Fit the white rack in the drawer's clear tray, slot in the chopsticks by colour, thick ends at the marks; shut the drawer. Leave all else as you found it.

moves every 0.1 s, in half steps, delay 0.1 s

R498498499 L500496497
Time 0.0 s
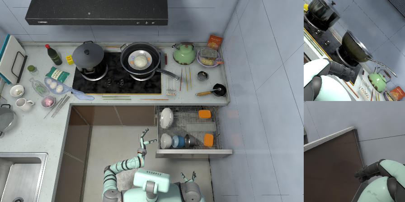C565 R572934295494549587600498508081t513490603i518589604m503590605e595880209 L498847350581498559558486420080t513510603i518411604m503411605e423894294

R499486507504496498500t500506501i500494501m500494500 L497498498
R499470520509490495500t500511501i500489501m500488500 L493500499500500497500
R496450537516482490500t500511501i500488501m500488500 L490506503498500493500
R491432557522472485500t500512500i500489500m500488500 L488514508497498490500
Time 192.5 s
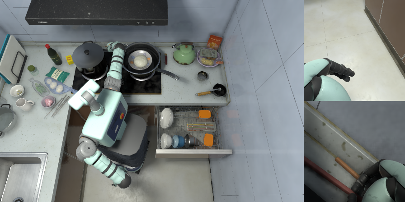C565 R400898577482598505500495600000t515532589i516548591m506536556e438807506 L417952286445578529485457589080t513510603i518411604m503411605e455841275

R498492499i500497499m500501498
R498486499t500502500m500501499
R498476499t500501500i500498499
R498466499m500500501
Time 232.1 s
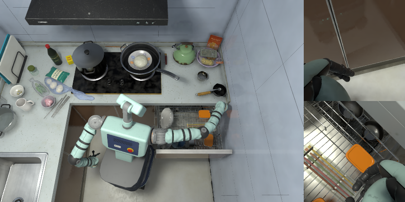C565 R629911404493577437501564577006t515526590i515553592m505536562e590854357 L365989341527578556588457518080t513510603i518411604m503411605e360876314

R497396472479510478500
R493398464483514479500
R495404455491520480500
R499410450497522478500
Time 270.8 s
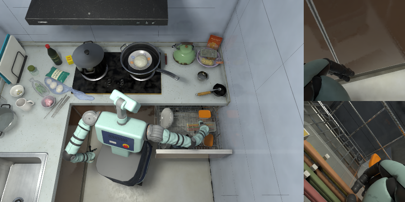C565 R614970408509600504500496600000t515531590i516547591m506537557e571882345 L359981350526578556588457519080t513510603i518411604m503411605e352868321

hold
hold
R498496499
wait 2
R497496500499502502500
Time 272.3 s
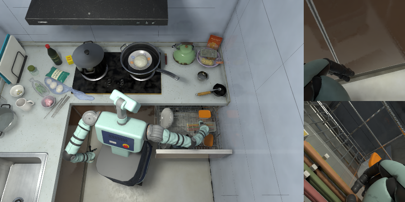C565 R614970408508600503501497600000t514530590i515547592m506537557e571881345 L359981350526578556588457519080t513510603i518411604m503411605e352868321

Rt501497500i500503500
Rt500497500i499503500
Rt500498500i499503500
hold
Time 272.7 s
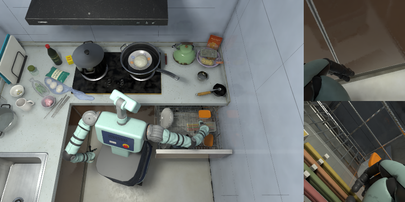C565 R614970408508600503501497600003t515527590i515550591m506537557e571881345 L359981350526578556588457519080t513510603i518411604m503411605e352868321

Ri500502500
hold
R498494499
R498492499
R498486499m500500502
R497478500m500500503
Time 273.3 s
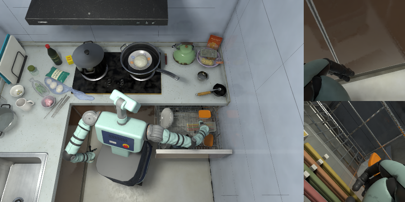C565 R614970408508600503501497600005t515527590i515552591m506537557e571881345 L359981350526578556588457519080t513510603i518411604m503411605e352868321

R499470502m500500504
R500462500
R503454490m500500502
R513446477
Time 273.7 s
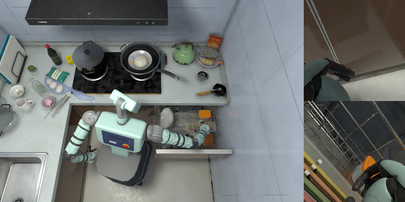C565 R614964408509600503501497600005t515527590i515552591m506536561e574876342 L359981350526578556588457519080t513510603i518411604m503411605e352868321

R515454478m500500501
R506478489
hold
R498496499
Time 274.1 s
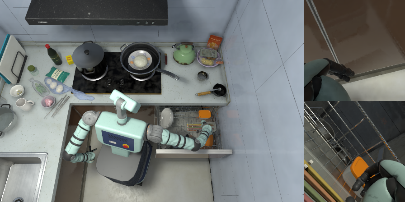C565 R617956404509600503501497600005t515527590i515552591m506536562e576869338 L359981350526578556588457519080t513510603i518411604m503411605e352868321

hold
R500488500498498503500
R502476501492496507500
R505458504483494512500
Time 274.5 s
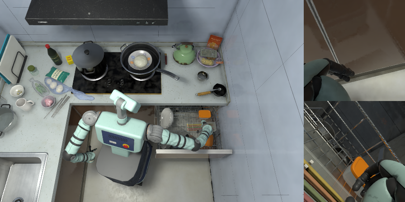C565 R617956404507600502501498600005t515527590i515552591m506536562e576869338 L359981350526578556588457519080t513510603i518411604m503411605e352868321

R508440503473494517500
R514426498466496517500
R519418495461500510500
R525414494459504503500
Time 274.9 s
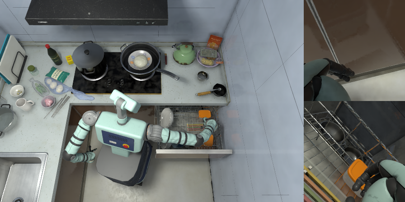C565 R619944404497599484496516599005t515527590i515552591m506536562e580858345 L359981350526578556588457519080t513510603i518411604m503411605e352868321

R529410495460508499500
R531404497462514493500
R533398501467516487500
R532392502472518483500
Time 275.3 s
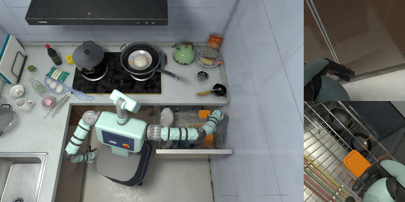C565 R626922402496588454505547588005t515527590i515552591m506536562e583844354 L359981350526578556588457519080t513510603i518411604m503411605e352868321

R527388501475520483500
R521384499479520481500
R517380495485520480500
R511378483488520480500
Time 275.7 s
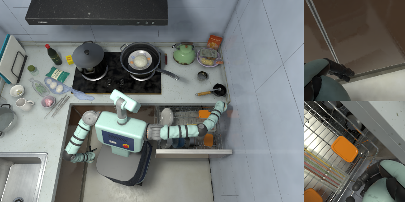C565 R632901402499581441522558578005t515527590i515552591m506536562e582836356 L359981350526578556588457519080t513510603i518411604m503411605e352868321

R507380472489522478500
R503386461492526475500
R499396453497528475500
R500408449503530474500
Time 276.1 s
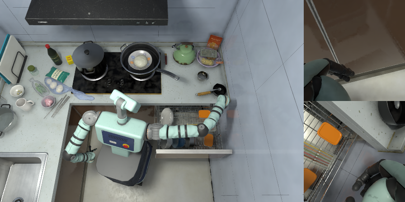C565 R634875397502576435546558568005t515527590i515552591m506536562e581824351 L359981350526578556588457519080t513510603i518411604m503411605e352868321

R501420447509534476500
R503436451512532482500
R503452461512526484500
R501468473510520490500
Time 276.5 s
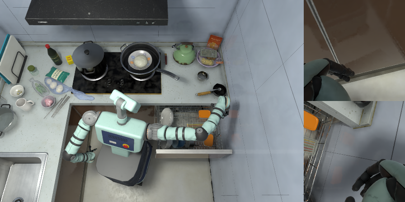C565 R635858386500579439570544557005t515527590i515552591m506536562e575811341 L359981350526578556588457519080t513510603i518411604m503411605e352868321

R501476483508514493500
R500484490505506497500
R497492495501502498500
hold
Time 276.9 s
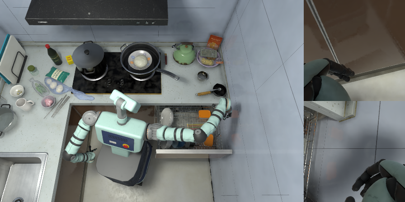C565 R636853382498583444578536551005t515527590i515552591m506536562e572806337 L359981350526578556588457519080t513510603i518411604m503411605e352868321

R498496499500500500500
hold
hold
hold
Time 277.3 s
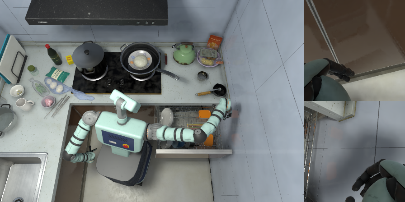C565 R636853381498583444578536551005t515527590i515552591m506536562e572806337 L359981350526578556588457519080t513510603i518411604m503411605e352868321

hold
R496494499
R494496498
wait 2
R498496499
R498494499
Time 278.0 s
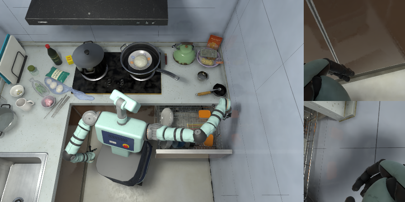C565 R635853381498583444578536551005t515527590i515552591m506536562e571806337 L359981350526578556588457519080t513510603i518411604m503411605e352868321

R497484498e501492496 L499490502501500498500e501492496
R495468496501500498500e501476493 L500476503e500480490
R497454495e501462493 L499464502e498468486
R497448495503500500500e504462495 L497454500503500500500e497460485
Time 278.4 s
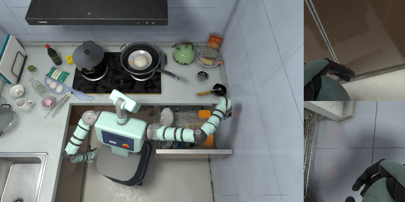C565 R635850381499583444579535551005t515527590i515552591m506536562e571803336 L359978351527578557588456518080t513510603i518411604m503411605e352866320

R497448498e507468495 L499452502e494458485
R497456500e508474496 L500458500e494462488
R499460502e509478495 L498460499e496466489
R499460502e509480495 L498462499e496466489
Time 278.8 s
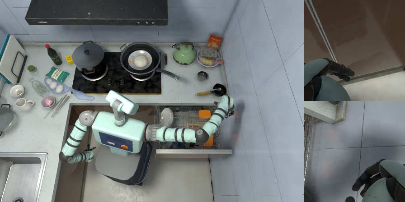C565 R635839381498584445579535551005t515527590i515552591m506536562e572796335 L359968351527577558588456518080t513510603i518411604m503411605e351857316

R497460500e508480496 L500462500e496466489
R497462500e510484497 L498464499e495468491
R497462500e510486497 L498462499e495466491
R499466502e507488501 L498464499497500500500e495468493
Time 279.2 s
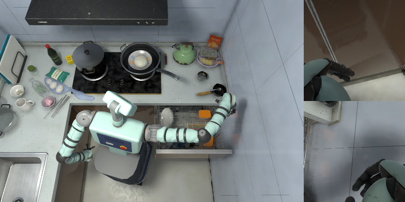C565 R635831381498584445579535551005t515527590i515552591m506536562e574792334 L359960351527577558588456518080t513510603i518411604m503411605e349849314

R498472503497500500500e509490502 L498468499e494472495
R499474502e509486502 L497472498e495474496
R498482503e504488501 L498482496e498482499
hold
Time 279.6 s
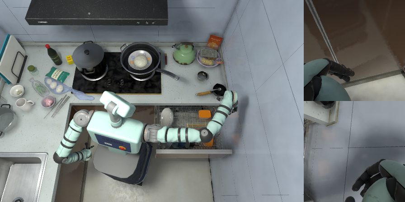C565 R635824381498583445579536551005t515527590i515552591m506536562e576789334 L359953350527578557588457518080t513510603i518411604m503411605e348842313

R499498502
hold
L499496502
hold
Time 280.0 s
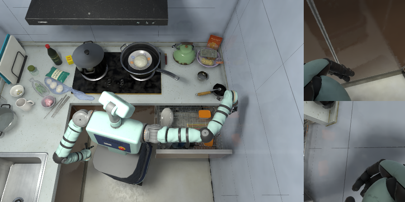C565 R635825381498583444579536551005t515527590i515552591m506536562e576788334 L359952350527578557588457518080t513510603i518411604m503411605e348842312

B500500501
B500501506
B501501513
B502502521
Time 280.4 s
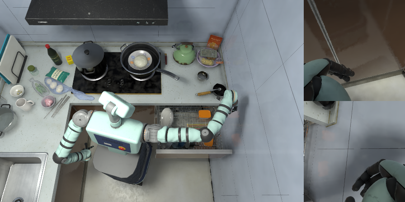C565 R635824383499583445578535551005t515527590i515552591m506536562e576788335 L359952349526578557588457519080t513510603i518411604m503411605e348842312

B503503528
B503503535
B503504542
B504505548
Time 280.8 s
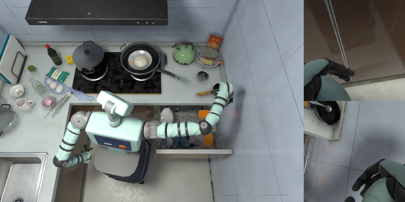C565 R630824400503583445574535558005t515527590i515552591m506536562e576788348 L358952344521578559586457526080t513510603i518411604m503411605e350842305

B505505554
B505505559
B505506564
B505507569
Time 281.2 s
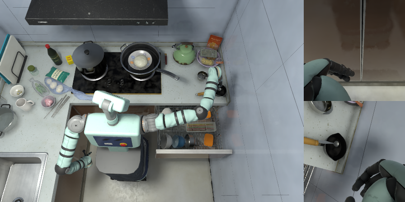C565 R616824433513583446563535569005t515527590i515552591m506536562e571788373 L357952332511578562581457540080t513510603i518411604m503411605e356842293

B506507573
B506507575
B506507578
B507508580
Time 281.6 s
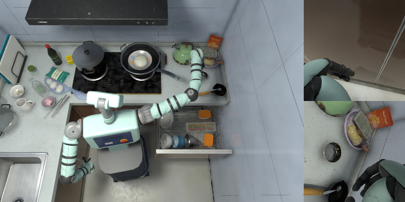C565 R589824473524583450546535581005t515527590i515552591m506536562e559788404 L359952317497578563570456557080t513510603i518411604m503411605e367842278

B507508580
B506508581
B506508581
B507508580
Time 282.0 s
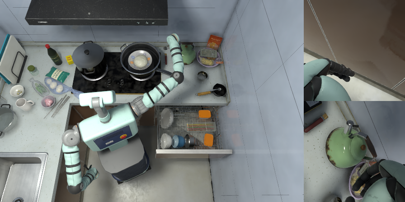C565 R549824509536583458524536590005t515527590i515552591m506536562e537788435 L365952300482578560553457573080t513510603i518411604m503411605e382842265

B507507578
B506507576
B506507573
B506507570
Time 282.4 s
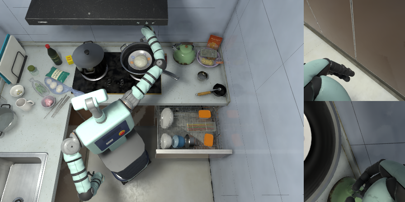C565 R503824534545583468502536593005t515527590i515552591m506536562e509788459 L375952287468578554534457583080t513510603i518411604m503411605e400842257

B505507566
B504506561
B504505555
B504505549
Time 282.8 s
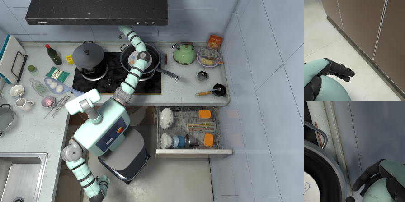C565 R460824545551583478482536592005t515527590i515552591m506536562e482788473 L386952277457578546516456589080t513510603i518411604m503411605e417842253

B504504543
B503503537
B503503530
B502502523
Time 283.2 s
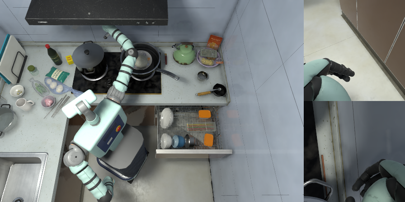C565 R431824548554583485470536588005t515527590i515552591m506536562e462788479 L394952272451578540504457590080t513510603i518411604m503411605e428842252

B501501515
B501501508
B500496508
B500484519
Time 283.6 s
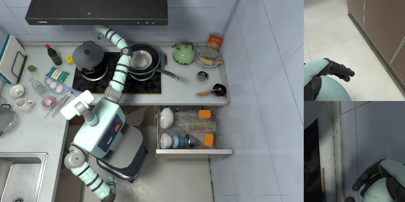C565 R420824548554583488465535587005t515527590i515552591m506536562e454788481 L397952270449578537499457590080t513510603i518411604m503411605e432842253

B501471535
B502463546
B502462546
B501470537
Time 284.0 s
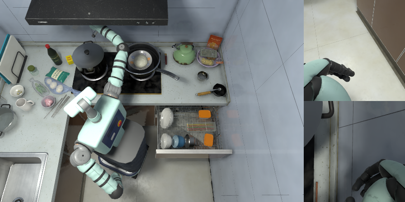C565 R405824556555583493457535583005t515527590i515552591m506536562e446788494 L410952278446578532490456589080t513510603i518411604m503411605e446842264

B501484521
hold
hold
hold
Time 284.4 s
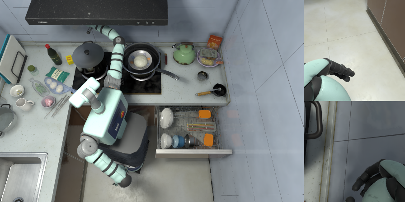C565 R393825564556583497451536580005t515527590i515552591m506536562e439788503 L418952286444578528484457589080t513510603i518411604m503411605e455842274

hold
hold
hold
hold
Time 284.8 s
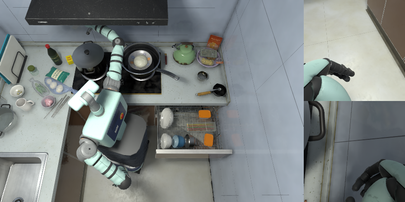C565 R393824563555583497451535580005t515527590i515552591m506536562e439788503 L418952286444578528484457589080t513510603i518411604m503411605e455842274

hold
hold
hold
R502502501500502500500
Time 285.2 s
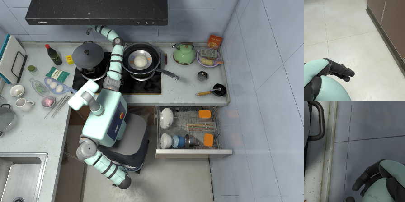C565 R393824562556583497451535580005t515527590i515552591m506536562e439788503 L418952285444578528484456589080t513510603i518411604m503411605e455842274

R505508504502506501500
R512518504504512501500
R522528507507518501500e509486495
R536540513509524502500e512478492
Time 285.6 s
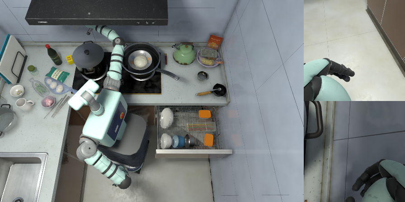C565 R395827563555583495455534583005t515527590i515552591m506536562e440788502 L418952286444578528484457589080t513510603i518411604m503411605e455842274

R553550517510530503500
R569558516509534505500
R583560515509534505500
R587554510511532506500
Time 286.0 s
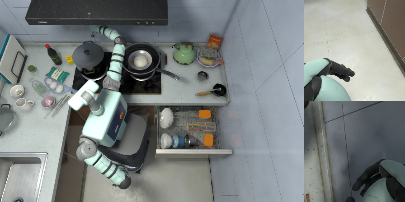C565 R408841567551585488477526594005t515527590i515552591m506536562e445783500 L418952286444578528484457589080t513510603i518411604m503411605e455842274

R583548505508530506500e529492490
R572538499505526507500
R549528496502516504500
R528514497500508500500
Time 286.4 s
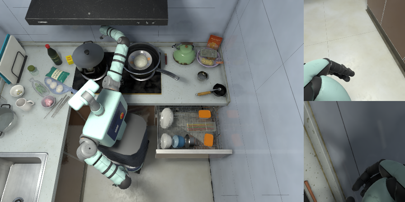C565 R424850569544588483495521598005t515527590i515552591m506536562e449781498 L418952286444578528484456589080t513510603i518411604m503411605e455842274

R507502498501504498500
hold
R498496499
hold
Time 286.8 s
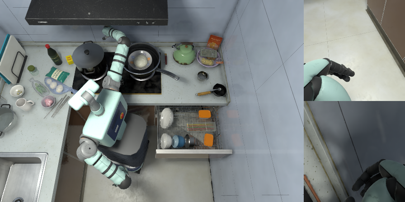C565 R428853568543588482499520598005t515527590i515552591m506536562e450781498 L418952286444578528484457589080t513510603i518411604m503411605e455842274

R501502498
R502512501t500502499i500498499m500500499
R503526505501502498500t500499500i499500500m499500500
R505540509504504495500t500502499i500498499m500500499
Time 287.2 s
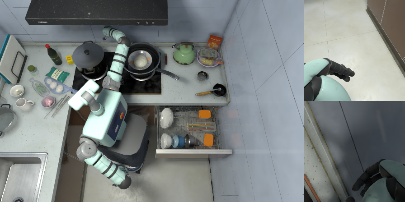C565 R428854569543588482499520598005t515527590i515552591m506536562e450782498 L418952286444578528484456589080t513510603i518411604m503411605e455842274

R505548509505506494500i500499500m500500498
R505552507507504495500
R503554505508502493500t500501500i500499500m500500498
R503556505507500491500t500499501i500500501m500500502
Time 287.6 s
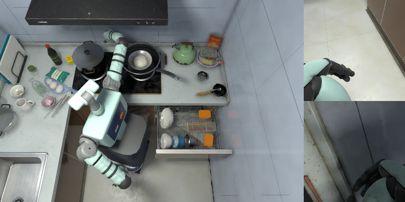C565 R430867571547587484503516599002t515529589i515551591m505536560e444788502 L418952286444578528484457589080t513510603i518411604m503411605e455842274

R502556504509498492500t500501500i500499500m500500501
R500556503509498492500t500500501i500500501m500500502
R500556500509496489500m500500502
R500556500509494489500
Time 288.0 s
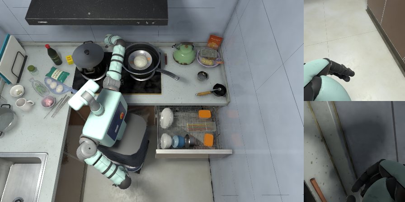C565 R430878572552585488504511599002t515529590i515550591m505536561e440794504 L418952286444578528484457589080t513510603i518411604m503411605e455842274

R500552500510494490500
R500544500508496493500e475532508
R500536500504496495500
R498524499502496497500
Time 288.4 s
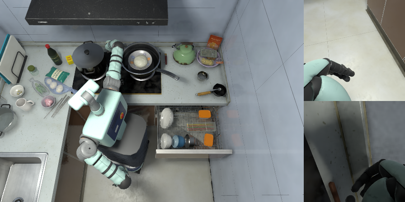C565 R431890573558581495501505600002t515529591i515551592m505536563e435803505 L418952286444578528484457589080t513510603i518411604m503411605e455842274

R498516499
R500508503
R501504506
R499504507
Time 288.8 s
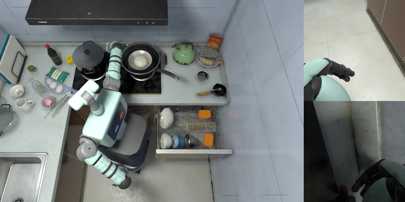C565 R431895574559580497499504600002t514529590i515551592m505536563e433806506 L418952285444578528484456589080t513510603i518411604m503411605e455842274

R500504510503500500500t501499501
R500504513t502500501
R500506510
R499506507503500500500t503500501
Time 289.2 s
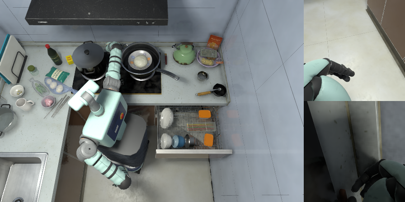C565 R431895576559580498499503600003t513528590i515551592m505536563e432808506 L418952285444578528484456589080t513510603i518411604m503411605e455842274

R499508504
Rt505500502
R500508500t505499502
hold
